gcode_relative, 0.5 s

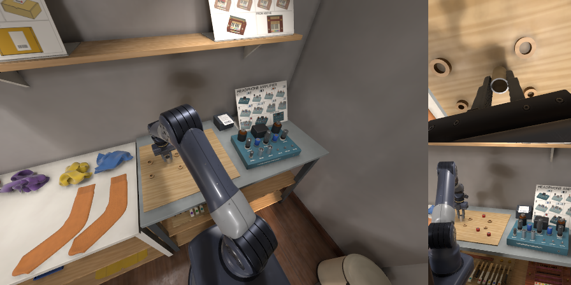R 602 176 896, 0 0 -100, 7 -100 0, 27. Base. Camera 17 124 1567, 65 -26 -72, -37 -93 0

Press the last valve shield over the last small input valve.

G91 G1 X-19.0 Y-49.7 Z46.0 A-0.1 B0.1 C-0.5 S15.9
